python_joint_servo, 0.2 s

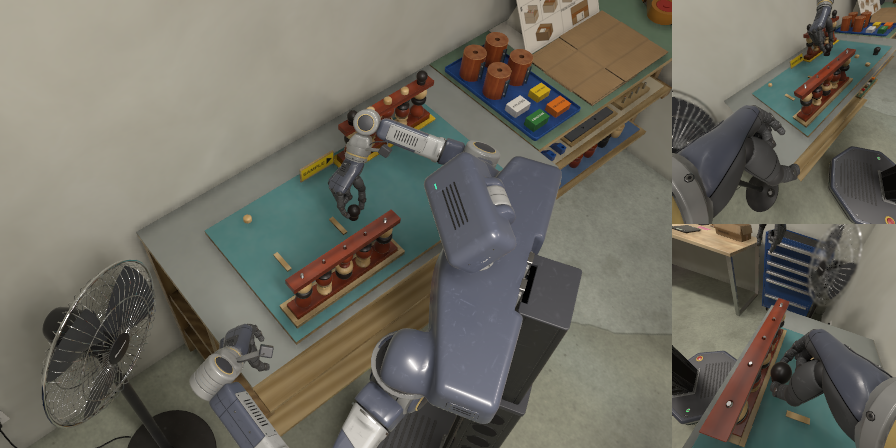R joints 81 61 -79 88 103 -93 -45, 372 -299 225, -35 21 -91, 52 86 0, 19, tips 15 23 124, 15 68 125, 6 45 62, -10 42 56, -22 41 51. L joints 69 75 -87 99 112 -70 -23, 405 177 274, -33 -24 -91, -57 82 -1, 35, tips 15 -13 124, 15 -82 125, 6 -43 74, -10 -40 66, -21 -39 60. Torso joints 686. Base. Camera 31 686 1650, 21 -53 -82, -93 -38 1
right.servo_j([1.419, 1.060, -1.380, 1.534, 1.794, -1.626, -0.781])
right.gripper.move(0.019)
right.move_thumb(0.015, 0.023, 0.124)
right.move_index(0.015, 0.068, 0.125)
right.move_middle(0.006, 0.045, 0.062)
right.move_ring(-0.010, 0.042, 0.056)
right.move_little(-0.022, 0.041, 0.051)
left.servo_j([1.206, 1.308, -1.525, 1.723, 1.955, -1.224, -0.407])
left.gripper.move(0.035)
left.move_thumb(0.015, -0.013, 0.124)
left.move_index(0.015, -0.082, 0.125)
left.move_middle(0.006, -0.043, 0.074)
left.move_ring(-0.010, -0.040, 0.066)
left.move_little(-0.021, -0.039, 0.060)
torso.move(0.686)
base.move(0.000, 0.000, 0.000)

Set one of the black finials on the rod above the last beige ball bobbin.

right.servo_j([1.258, 1.076, -1.371, 1.545, 1.807, -1.618, -0.748])
right.gripper.move(0.004)
right.move_thumb(0.016, 0.035, 0.121)
right.move_index(0.017, 0.056, 0.122)
right.move_middle(0.006, 0.045, 0.063)
right.move_little(-0.021, 0.041, 0.052)
left.servo_j([1.207, 1.306, -1.527, 1.723, 1.954, -1.223, -0.409])
left.move_thumb(0.015, -0.012, 0.124)
left.move_little(-0.021, -0.040, 0.060)
torso.move(0.687)
